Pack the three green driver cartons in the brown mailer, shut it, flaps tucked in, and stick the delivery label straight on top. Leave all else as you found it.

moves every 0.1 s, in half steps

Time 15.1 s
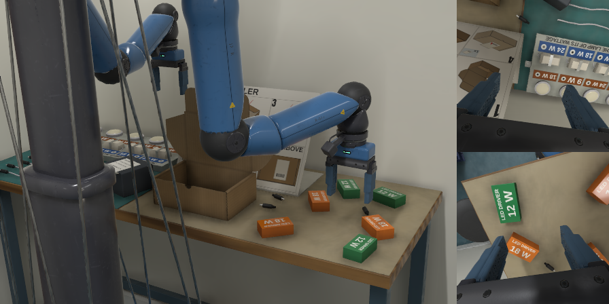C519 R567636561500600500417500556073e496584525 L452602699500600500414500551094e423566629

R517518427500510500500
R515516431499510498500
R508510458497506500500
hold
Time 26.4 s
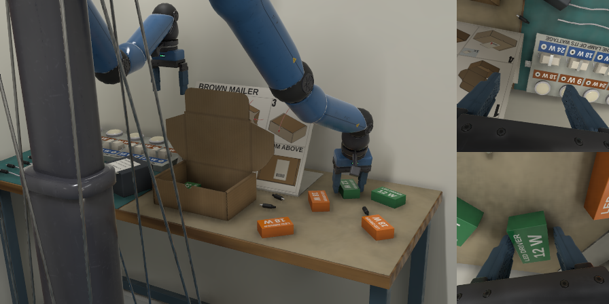C519 R580660634499594534400500495060e532565563 L453602700500600500414500551094e423566629

hold
R500500500500502500479
hold
hold
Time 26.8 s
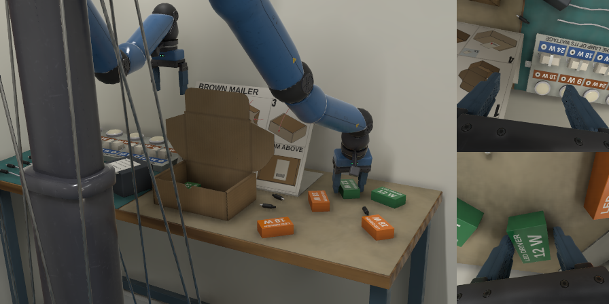C519 R580660634499594534400500496060e532566563 L452602699500600500414500551094e423566629

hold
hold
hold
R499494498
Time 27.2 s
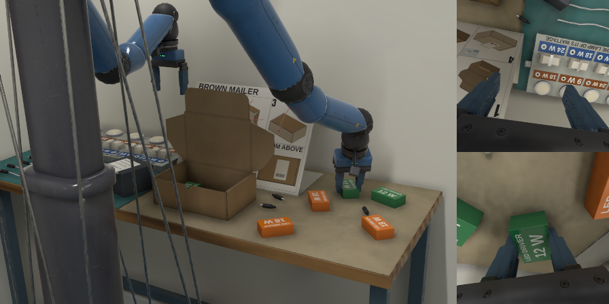C519 R580660634499594534400500496044e532566563 L453602699500600500414500551094e423566629

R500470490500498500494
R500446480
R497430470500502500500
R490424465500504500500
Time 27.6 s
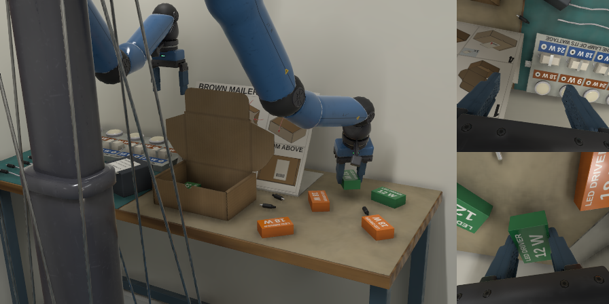C519 R580650630499594534400501496045e526572555 L453602700500600500414500551094e423566629

R473428455500508500504
R457436447498514501500
R436458443500520503504
R422482444501522502500
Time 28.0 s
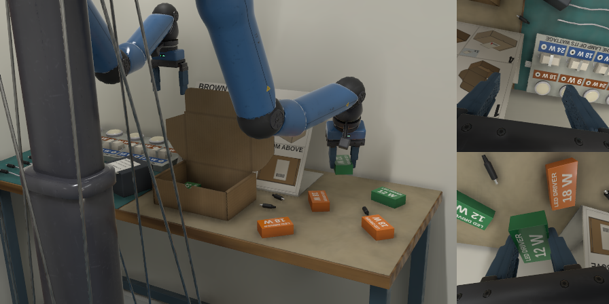C519 R573637621502594534400501504044e513580542 L453602699500600500414500551094e423566629

R412498449500524500500
R409502457500524500500
R405502465500524500500
R402502472500522503500
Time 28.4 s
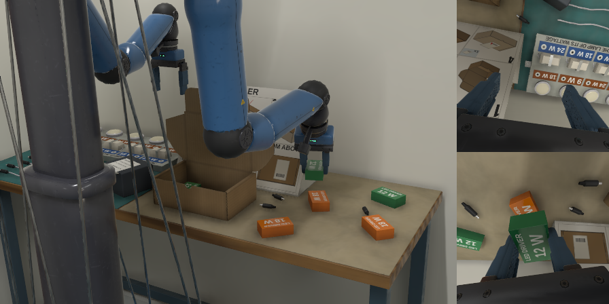C519 R551636610509594533403501525044e496584527 L452602699500600500414500551094e423566629

R401500480500520503500
R402500487500518500500
R401498496500516500500
R401498506501514502500
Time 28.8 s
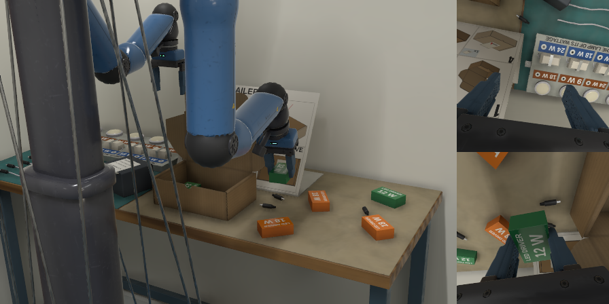C519 R529636607514594531408501538044e490583514 L452602699500600500414500551094e423566629

R402500517501512502500
R402502527500510503500
R403502535500508503500
R405502538500508500500
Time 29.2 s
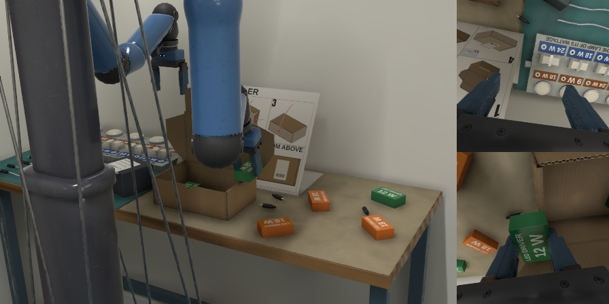C519 R507636612516594531411500546044e494583515 L453602699500600500414500551094e423566629

R407502544500506500500
R409502545500506503500
R410502547
R415502548498504501500
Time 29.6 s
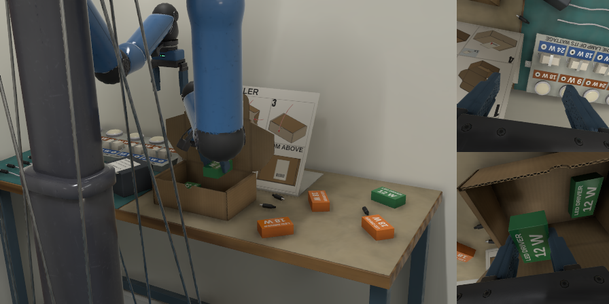C519 R487637622518594530414500550044e494584526 L453602699500600500414500551094e423566629

R444500533
R479498512
hold
hold
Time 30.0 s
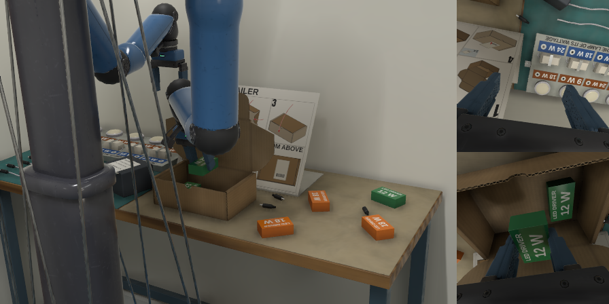C519 R480637627518594529414500551044e492583533 L452602700500600500414500551094e423566629

hold
hold
R501536502
R501570502501498502500
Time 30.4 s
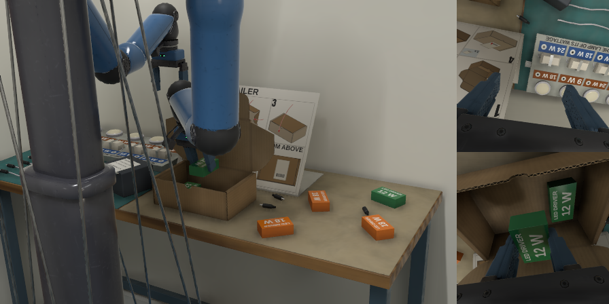C519 R480640627518594529414500551044e492583533 L453602699500600500414500551094e423566629

R500580500
R500576500
R500562500
R500546497
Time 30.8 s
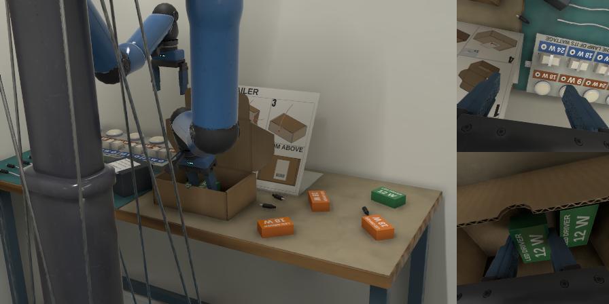C519 R480655627517594530414500551044e491583534 L453602699500600500414500551094e423566629

R499524498
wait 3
R500502500500500500510
R500502500500500500508
hold
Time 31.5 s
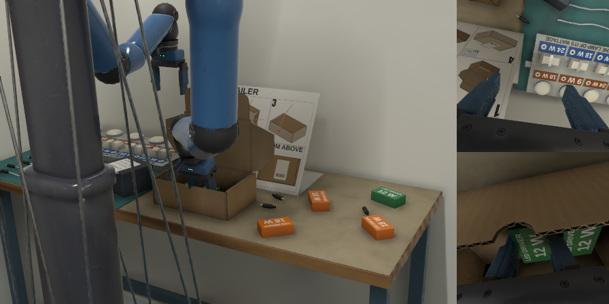C519 R480660627517594530414500551044e491583535 L453602699500600500414500551094e423566629

hold
hold
hold
R500478500
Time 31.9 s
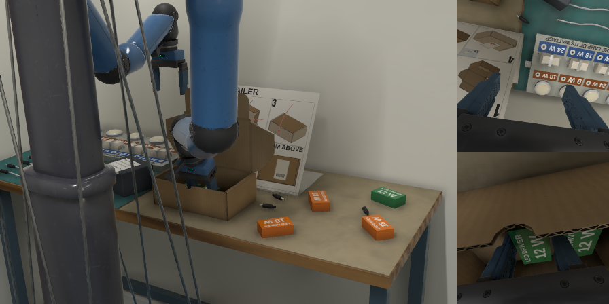C519 R480660627517594530414500551052e491583535 L452602699500600500414500551094e423566629

R502444499
R511420494500502500500
R526412488
R548424481500504500500
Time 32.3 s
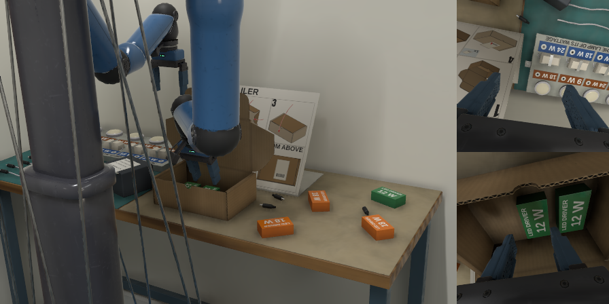C519 R483644625517594530414499551052e493584530 L452602699500600500414500551094e423566629

R572448472500508500500
R592472465499510498500
R599490461499510498500
R600500463499510498500
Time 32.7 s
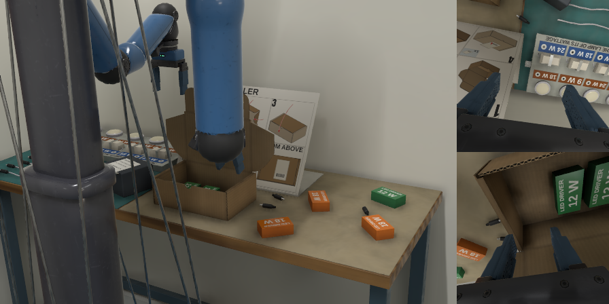C519 R501637618519594529417499556052e494584521 L453602699500600500414500551094e423566629

R601504467499510498500
R600506473500510500500
R604506478502510499500
R606504484500512497500
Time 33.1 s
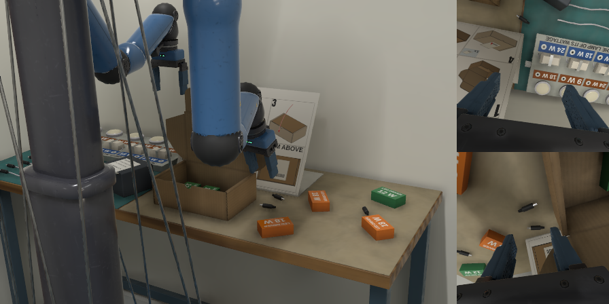C519 R523638612520594527422499562052e493584518 L452602699500600500414500551094e423566629

R605504489499512498500
R606504494499510498500
R607502498499510498500
R607502501499510498500
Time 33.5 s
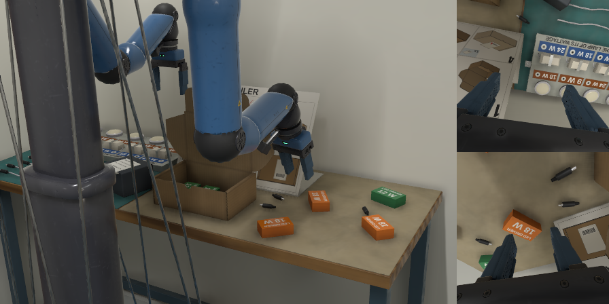C519 R546639610523594525427499568052e495584525 L452602699500600500414500551094e423566629

R606502504500510497500
R606502506502510499500
R608500505500510500500
R608500505499510498500
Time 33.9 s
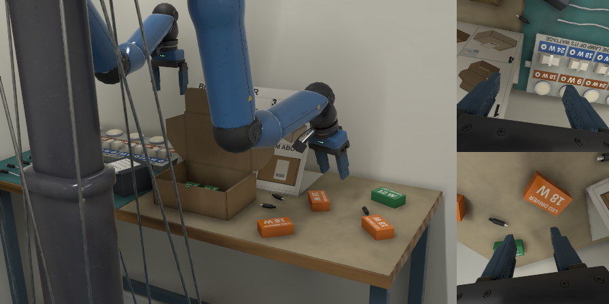C519 R570639611524594524432499573052e504583536 L452602699500600500414500551094e423566629

R606500506499510498500
R605500508500510500500
R605500508500510500500
R580500506499508498500
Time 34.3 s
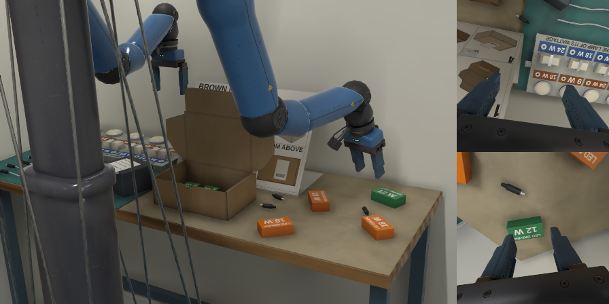C519 R593639612526594522438499578052e519578546 L453602699500600500414500551094e423566629

R537498502
R507498499
hold
hold
